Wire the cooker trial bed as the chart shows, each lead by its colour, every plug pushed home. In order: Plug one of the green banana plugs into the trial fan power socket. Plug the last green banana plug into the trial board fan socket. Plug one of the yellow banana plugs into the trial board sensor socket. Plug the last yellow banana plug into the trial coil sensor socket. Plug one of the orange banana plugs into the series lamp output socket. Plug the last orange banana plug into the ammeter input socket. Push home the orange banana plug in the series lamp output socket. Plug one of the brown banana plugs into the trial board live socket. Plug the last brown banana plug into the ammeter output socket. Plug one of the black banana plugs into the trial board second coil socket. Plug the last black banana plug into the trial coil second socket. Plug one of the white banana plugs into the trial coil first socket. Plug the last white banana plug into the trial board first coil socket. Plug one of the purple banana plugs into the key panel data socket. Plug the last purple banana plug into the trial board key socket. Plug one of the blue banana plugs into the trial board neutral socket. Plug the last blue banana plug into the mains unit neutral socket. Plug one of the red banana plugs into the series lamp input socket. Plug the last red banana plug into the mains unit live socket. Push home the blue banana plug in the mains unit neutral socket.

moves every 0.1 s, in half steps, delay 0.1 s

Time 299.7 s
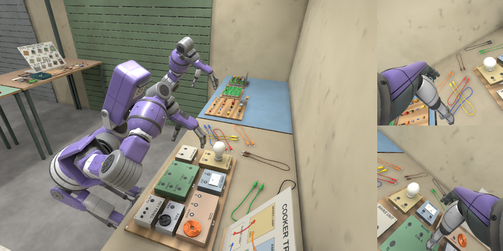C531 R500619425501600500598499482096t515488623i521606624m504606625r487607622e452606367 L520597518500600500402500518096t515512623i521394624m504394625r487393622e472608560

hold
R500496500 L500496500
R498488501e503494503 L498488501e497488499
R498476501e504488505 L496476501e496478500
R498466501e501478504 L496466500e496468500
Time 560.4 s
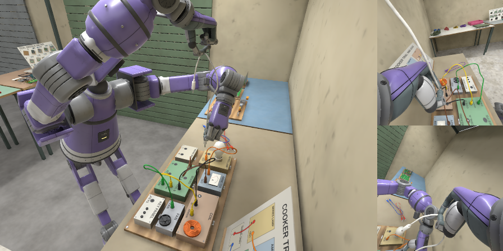C531 R512535415526595517567469568000t518538607i519551608m506544564r490542557e428539372 L515605408463593504506498600000t517464607i519446609m506457574r490460566e521582499

Lt501495497i502507496m500500498r500499498
Lt501491495i502510494m500500497r500500497
Lt501490495i502510494m500500497r500500497
Lm500500497r500500497
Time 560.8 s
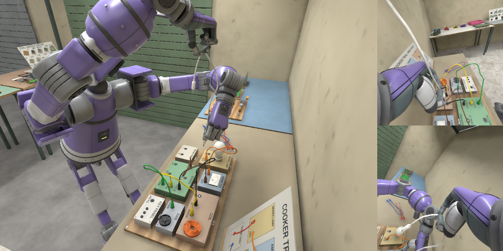C531 R512535415526595517567469568000t518538607i519551608m506544564r490542557e428539372 L515605408463593504506498600000t518464606i520448609m506457572r490460564e521582499

Lt500493496i500507495m500500497r500500497
Lt501495498i501506497m500500497r500500497
Lm500500497r500499497
Lm500500497r500499497
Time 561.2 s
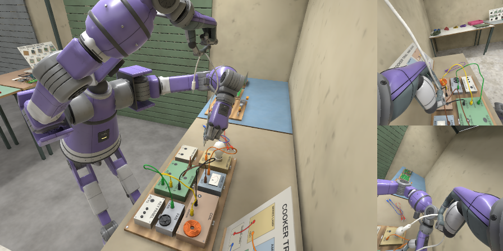C531 R512535415526595517567469568000t518538607i519551608m506544564r490542557e428539372 L515605408463593504506498600000t517464607i519447609m506457568r490460560e521582499

R500506498500500498500 L505502494m500500497
R495522487502500496500 L520506482500498498500
R491540477507502495500 L536510468500494498500t500494497m500499498r500499499
R485554468509502493500 L547518455500490498500e508500461
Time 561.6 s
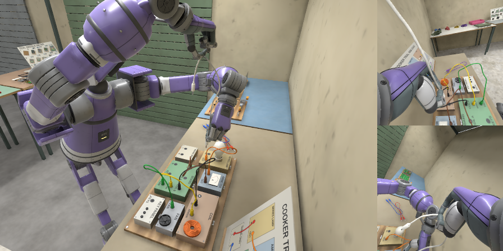C531 R512538413528594518566467567000t518538607i519551608m506544564r490542557e427540369 L518605406463593503504498600000t518465607i519448609m506457565r490459557e521583497

R484564464511502491500 L552532450498488498500e509502459
R482574460511502491500e456558425 L547552455496486498500t501493497i501506496m500499499r500499499
R479580457511502491500e450558428 L538568464496484496500t501492496i502507495
R479582457511502489500 L523574476498488496500t501491496i502508495
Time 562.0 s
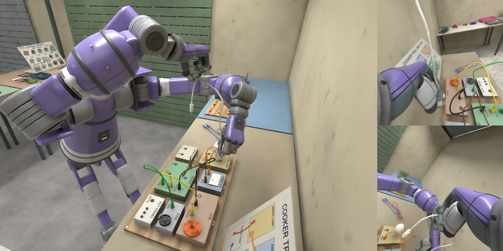C531 R508554404535590526565456562000t518538607i519551608m506544564r490542557e416554349 L529616394465594498494500600000t517464607i519448609m506455563r490457556e523585488

R481584456513502489500 L512576487500494498500t501490495i502509494m500500499
R481580458513502489500 L505570494t501492496i499507495
R479582457513502489500e450574458 L500570500t500494497i499507496
R479584455511502491500 L498570502t501494497i501506496
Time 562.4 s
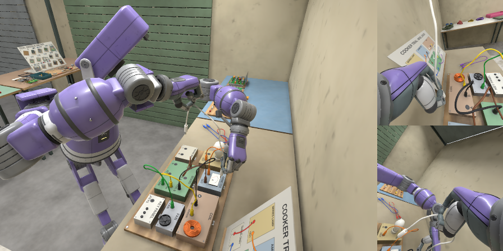C531 R504570396543584533562446557000t518538607i519551608m506544564r490542557e408567340 L531630393466594497491500600000t517464607i519447609m506455563r490457556e523590488

R481580458511504491500 L498570500
R482574462511502491500 L498568500
R484566464509502493500 L490562501
R487556470509502493500 L477548503
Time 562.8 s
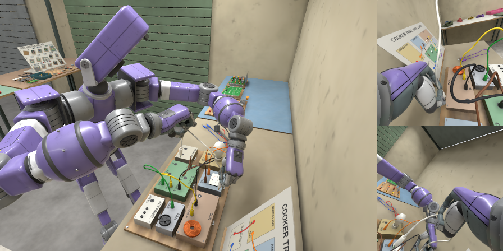C531 R500588387550578539559437551000t518538607i519551608m506544564r490542557e396588333 L530647393466594497491500600000t517464607i519447609m506455563r490457556e522597488

R491544477507502495500 L465534506
R492534483504500496500 L457520509
R493524489502500498500e486520500 L453512509e498494520
R497514494502500498500e490506499 L451510509
